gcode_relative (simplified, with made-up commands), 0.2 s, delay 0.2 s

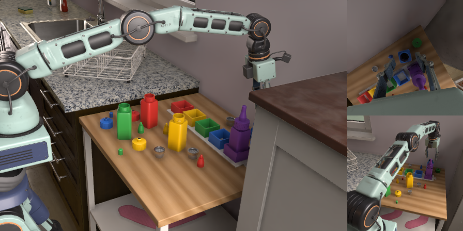R 761 -214 163, 23 -8 -97, -30 -95 1, 68. Base. Camera -85 -1015 700, 47 75 -46, 86 -51 5

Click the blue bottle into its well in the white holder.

G4 P0
